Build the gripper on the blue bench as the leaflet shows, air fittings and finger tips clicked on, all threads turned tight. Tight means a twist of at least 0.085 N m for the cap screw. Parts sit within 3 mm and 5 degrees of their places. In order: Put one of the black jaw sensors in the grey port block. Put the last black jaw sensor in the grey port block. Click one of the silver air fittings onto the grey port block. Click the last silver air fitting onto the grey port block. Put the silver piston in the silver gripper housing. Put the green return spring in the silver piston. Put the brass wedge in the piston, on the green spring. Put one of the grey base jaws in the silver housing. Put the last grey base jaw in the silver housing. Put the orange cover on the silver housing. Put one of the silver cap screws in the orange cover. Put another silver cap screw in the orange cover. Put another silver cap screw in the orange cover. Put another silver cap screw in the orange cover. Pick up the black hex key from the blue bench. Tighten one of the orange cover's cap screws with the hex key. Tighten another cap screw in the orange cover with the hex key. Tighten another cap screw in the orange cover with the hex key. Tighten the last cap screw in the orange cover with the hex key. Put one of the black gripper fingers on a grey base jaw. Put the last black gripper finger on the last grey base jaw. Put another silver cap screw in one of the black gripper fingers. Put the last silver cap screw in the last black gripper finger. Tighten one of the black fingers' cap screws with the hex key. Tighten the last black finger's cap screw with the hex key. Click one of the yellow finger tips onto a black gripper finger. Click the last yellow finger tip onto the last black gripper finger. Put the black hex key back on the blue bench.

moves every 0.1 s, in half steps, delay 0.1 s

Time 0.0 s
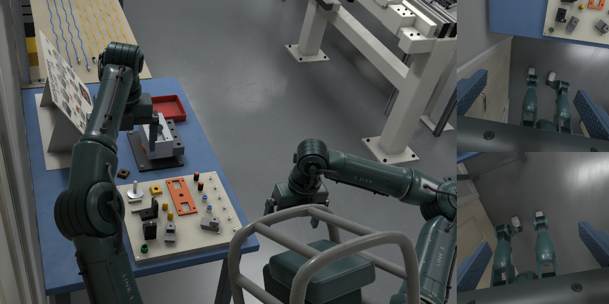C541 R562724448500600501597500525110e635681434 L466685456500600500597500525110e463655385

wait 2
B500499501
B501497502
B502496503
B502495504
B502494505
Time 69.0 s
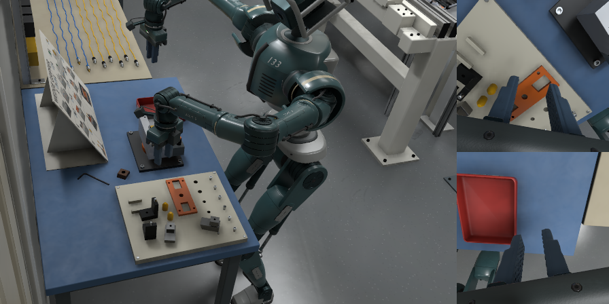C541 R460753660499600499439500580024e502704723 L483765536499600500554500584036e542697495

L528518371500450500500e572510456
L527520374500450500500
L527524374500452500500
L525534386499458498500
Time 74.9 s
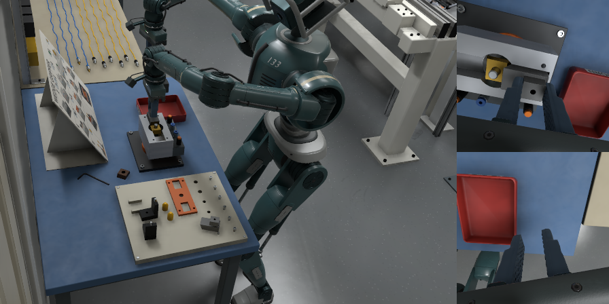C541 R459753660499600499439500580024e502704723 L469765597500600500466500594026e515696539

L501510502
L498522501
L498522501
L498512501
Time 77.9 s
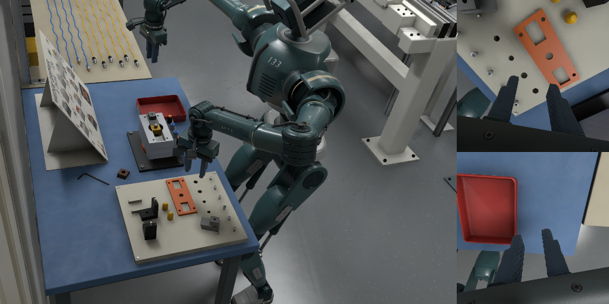C541 R460753660499600499439500580024e502704723 L509766527500600501409500541037e564692484

L563528391499466498500
L556536404499470498500
L545544421499474498500
L526542450497484499500
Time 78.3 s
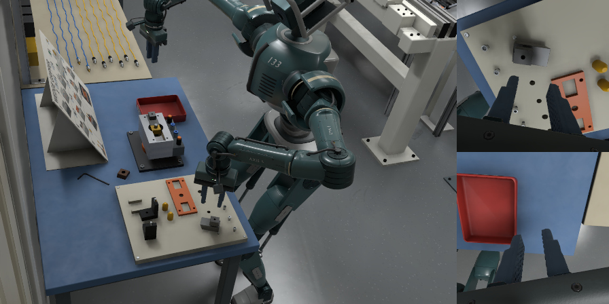C541 R460753660499600499439500580024e502704723 L522773505500600501402500518037e589701478

L510534479497494499500
L502520495
L500506500
hold
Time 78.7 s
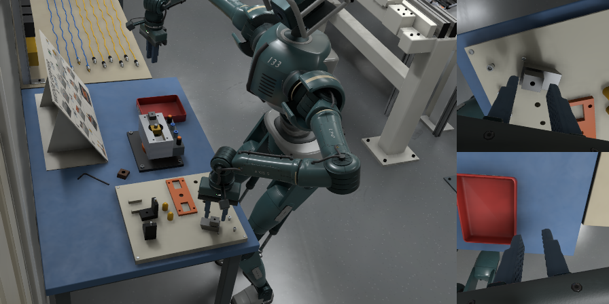C541 R460753660499600499440500580024e502704723 L524779500500600500401500513037e593705478

hold
L500508500
L500516500
L502520499
L500520500
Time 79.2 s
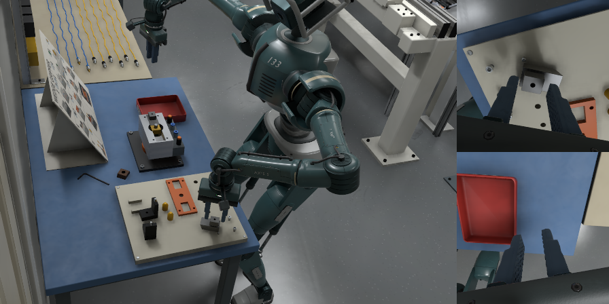C541 R460753660499600499439500580024e502704723 L524781500500600500401500513037e593705478

L500516500
L500510500502500499463
hold
hold
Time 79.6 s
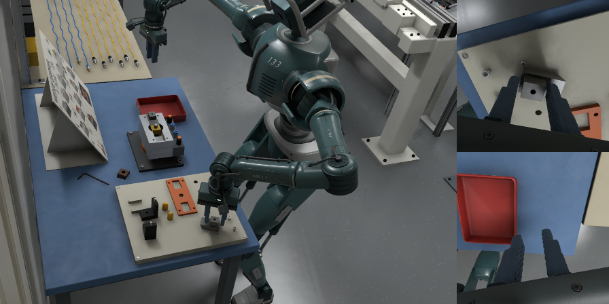C541 R460753660499600499439500580024e502704723 L524784500501600500401500513031e592706478

hold
hold
hold
L500482500
L497462504501502502500
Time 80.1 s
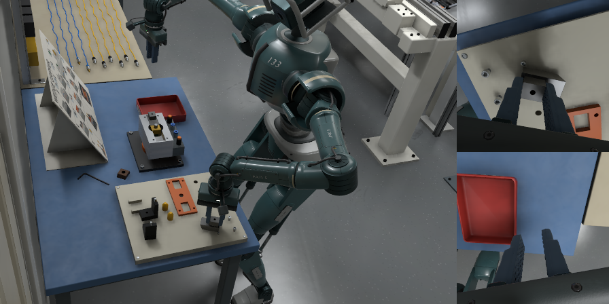C541 R460753660499600499439500580024e502704723 L525784500501600501401501513026e592706478

L487444518499508503500
L475434538498516501500
L454440569499530498500
L439452595500540500500
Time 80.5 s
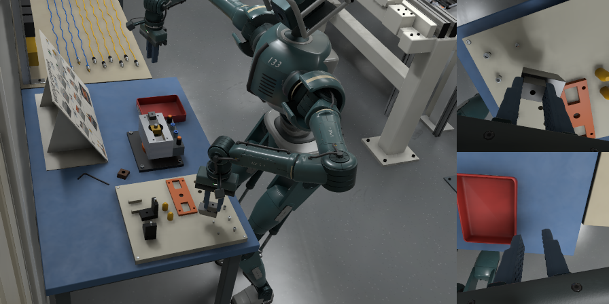C541 R460753660498600499439500580024e502704723 L520772506500600500402500522026e591703478

L432462605500544500500e387456525
L431466605501546502500e386456536
L430468608501546502500
L430470608501546502500
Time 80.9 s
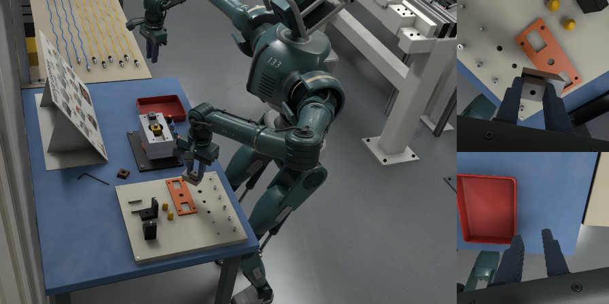C541 R460753660499600499439500580024e502704723 L505764529500600500416500554026e567694483

L430472608500546500500
L428474609500548500500e397484575
L430478608501548502500e409486581
L431482605501546502500e419496582
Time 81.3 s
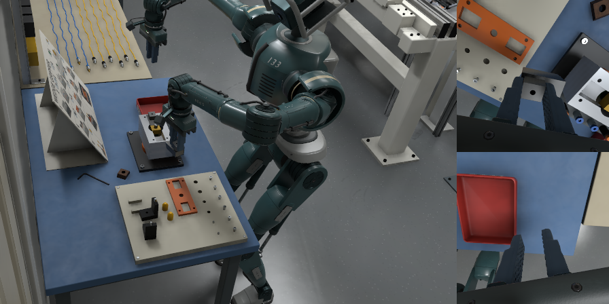C541 R459753660498600499439500580024e502704723 L490759554501600500440501580026e542690497

L439496592501540502500e430508579
L452512572501530502500e446516566
L472524541501518502500e468518539
L489528514e487516514
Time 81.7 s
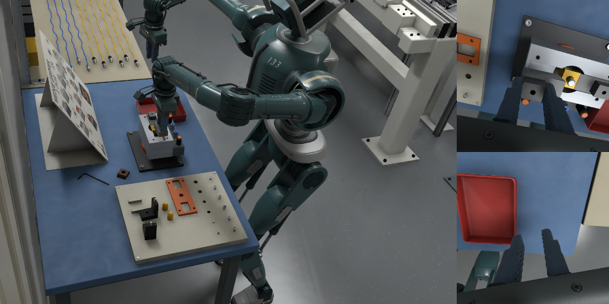C541 R459753660499600499439500580024e502704723 L478759573500600500465500593026e527691514

L497518499500502500500e496510502
Le498504501
L499498498
hold
L499498498499498503500
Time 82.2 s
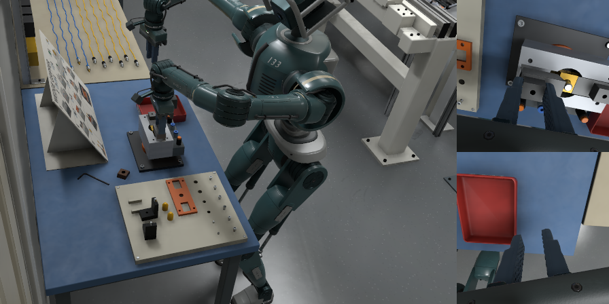C541 R460753660499600499439500580024e502704723 L478763573501600500466500594026e525693516

L500500500497500513500
L503502501494500519500
L503504501496500513500
L502504499
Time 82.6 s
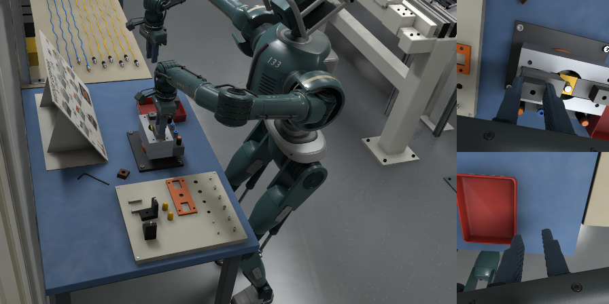C541 R460753660499600499439500580024e502704723 L478763573492600497466500594026e526692516

L503502501
L505500502
L503502501503500489500
L497506499507500478500
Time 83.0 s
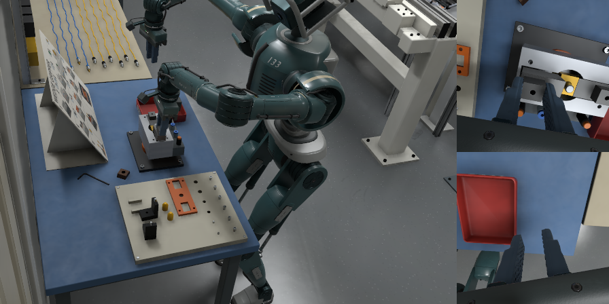C541 R460753660499600499439500580024e502704723 L478764573490599497466500594026e526692515

L500506500505500484500
hold
L501498502502500499500
hold
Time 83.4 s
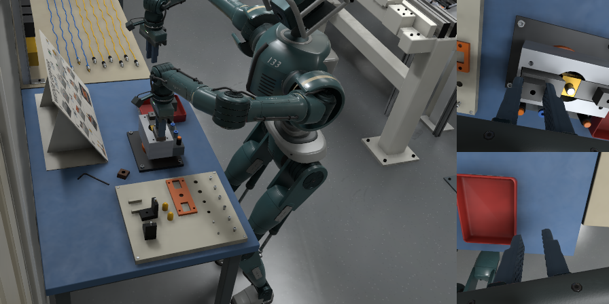C541 R459753660499600499439500580024e502704723 L478765573500600500466500594026e524695516

hold
L500512500500500500500
L500522500
L499520498e497502504
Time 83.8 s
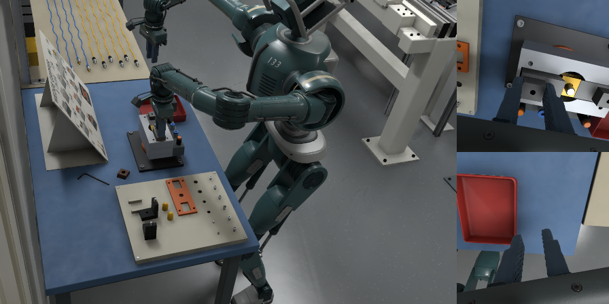C541 R460753660499600499439500580024e502704723 L478766573501600500466500594026e524696516

L499510498e499498503
L500502500
hold
hold
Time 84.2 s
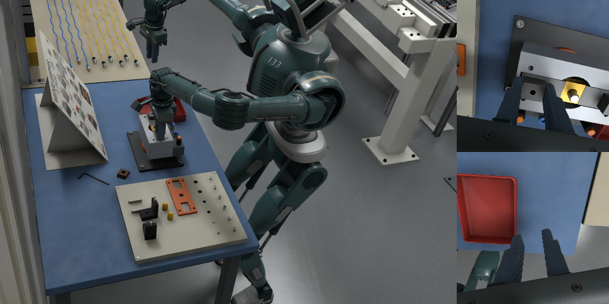C541 R460753660499600499439500580024e502704723 L477769573501600500466500594026e524696517

L500504500500500500510
L500504500500500500504
hold
hold
